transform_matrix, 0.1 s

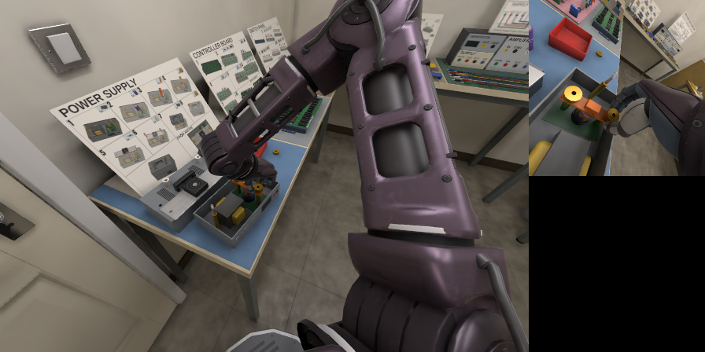R 429 -208 85, 0 1 -100, 28 -96 -1, 25, tips 13 20 105, 20 58 105, 5 58 105, -8 34 55, -18 33 50. Base. Head -31 46. Camera 120 -44 483, 60 -36 -72, -51 -86 0
matrix: 0.959 0.283 -0.003 0.429 0.283 -0.959 0.005 -0.208 -0.001 -0.006 -1.000 0.085; gripper: 0.025; thumb: 0.013 0.020 0.105; index: 0.020 0.058 0.105; middle: 0.005 0.058 0.105; ring: -0.008 0.034 0.055; little: -0.018 0.033 0.050
base: 0.000 0.000 0.000
head: -0.538 0.798

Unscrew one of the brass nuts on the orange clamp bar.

matrix: 0.957 0.292 -0.004 0.430 0.292 -0.957 0.006 -0.208 -0.002 -0.007 -1.000 0.084; gripper: 0.016; thumb: 0.013 0.026 0.104; index: 0.020 0.054 0.105; middle: 0.006 0.054 0.105; little: -0.018 0.032 0.050
